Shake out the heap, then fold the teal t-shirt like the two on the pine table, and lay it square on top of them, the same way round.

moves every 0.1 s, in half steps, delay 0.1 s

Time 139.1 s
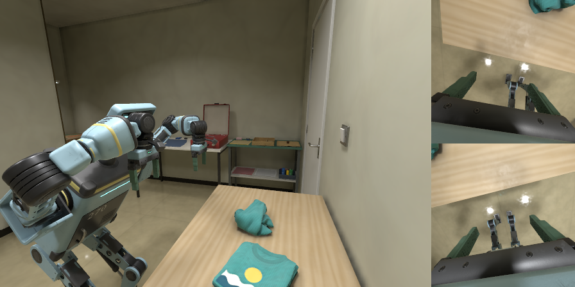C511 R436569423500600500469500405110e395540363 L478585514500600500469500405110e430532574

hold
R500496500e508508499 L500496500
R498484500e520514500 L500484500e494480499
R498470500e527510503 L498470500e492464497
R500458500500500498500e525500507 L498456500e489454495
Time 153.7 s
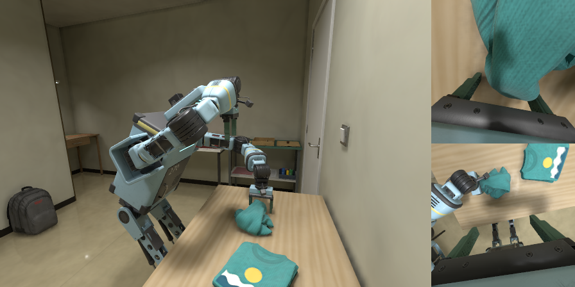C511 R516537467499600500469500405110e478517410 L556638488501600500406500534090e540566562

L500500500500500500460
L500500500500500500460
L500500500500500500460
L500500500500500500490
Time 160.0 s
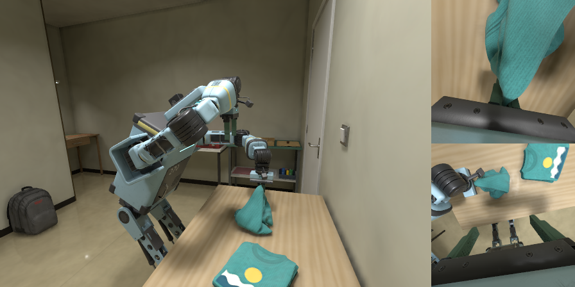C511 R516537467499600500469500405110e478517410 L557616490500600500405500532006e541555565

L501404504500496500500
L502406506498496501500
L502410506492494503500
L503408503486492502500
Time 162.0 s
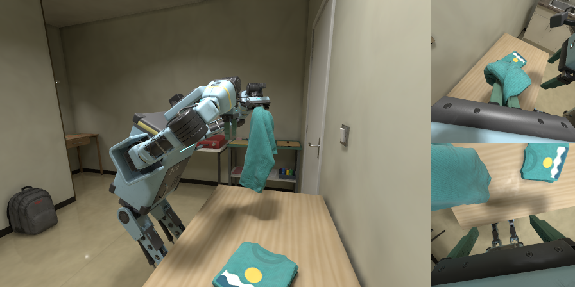C511 R516537467499600500469500405110e478517410 L555516491506564423400503495006e535527593

L497398499470494499500e492482503
L497396499470494499500e491478499
L497396499470494497500e492478496
L498396501470494497500e492478494
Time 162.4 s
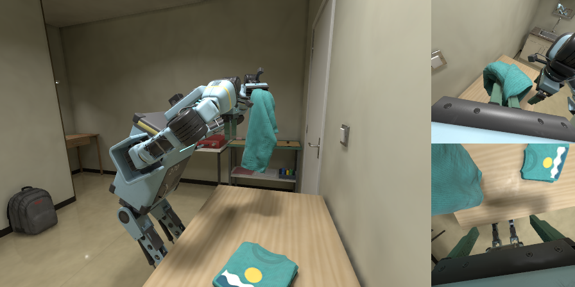C511 R516537467499600500469500405110e478517410 L555493491509545411400502491006e534523593

L498402501472496499500e491478492
L498410501475496500500e492478490
L497420499477496499500e492480490
L498432501480496498500
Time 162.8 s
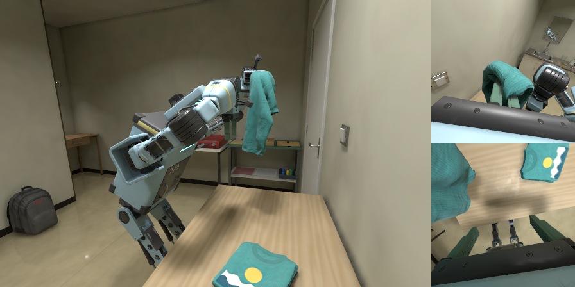C511 R516537467499600500469500405110e478517410 L554472491513527404401501487006e532518591

L500446500485496499500
L498456501487498500500
L500474500492498501500
L502484499
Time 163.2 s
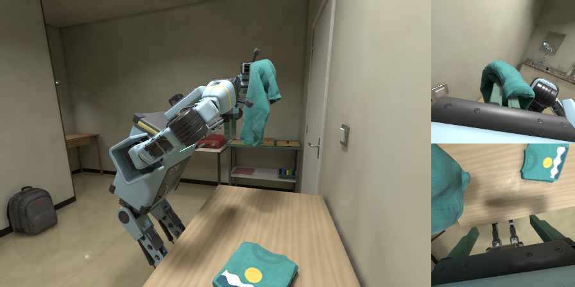C511 R516537467499600500469500405110e478517410 L554462491515516402401500485006e531515589

L500492500
L500498500498500501500
hold
L500500500
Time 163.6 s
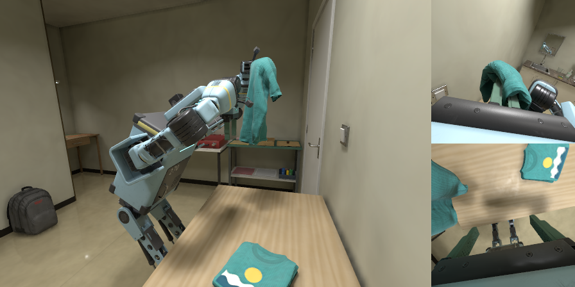C511 R516537467499600500469500405110e478517410 L554460491515515402401500485006e530514588

hold
hold
hold
L497500499
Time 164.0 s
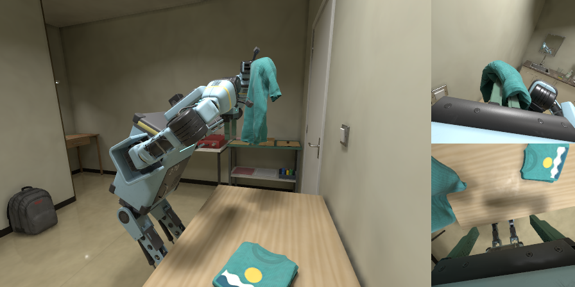C511 R516537467499600500469500405110e478517410 L554460491515515402401500485006e530514588

hold
hold
hold
hold
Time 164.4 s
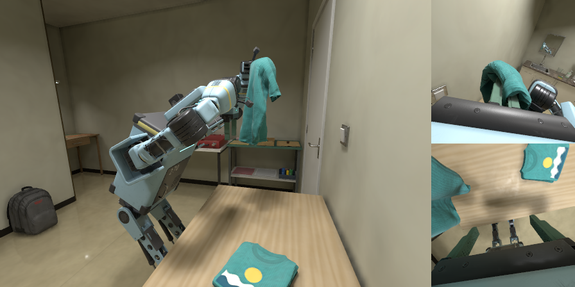C511 R516537467499600500469500405110e478517410 L553460490515515402401500485006e530514588

hold
hold
hold
hold
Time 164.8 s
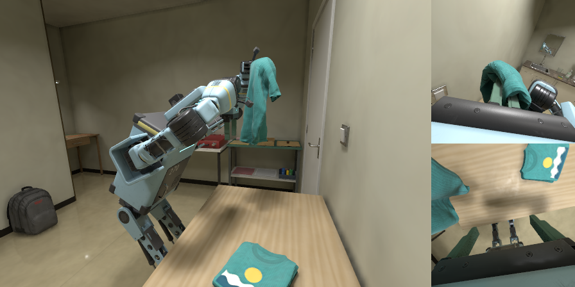C511 R516537467499600500469500405110e478517410 L553460490515515402401500485006e530514588

hold
hold
hold
hold
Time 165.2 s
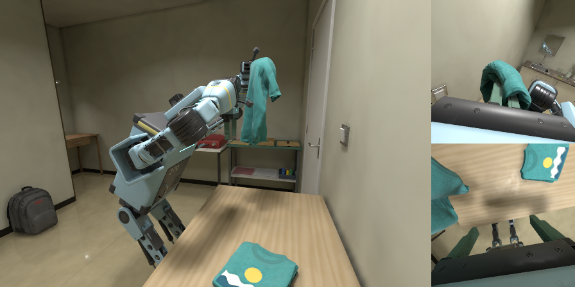C511 R516537467499600500469500405110e478517410 L553460490515515402401500485006e530514588

hold
hold
hold
hold
hold
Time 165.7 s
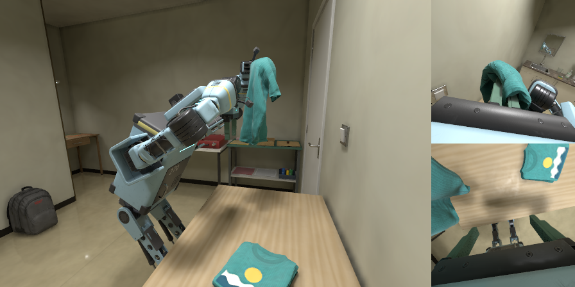C511 R516537467499600500469500405110e478517410 L553460490515515402401500485006e530514588

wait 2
E500499
E501485
E504458
E508424
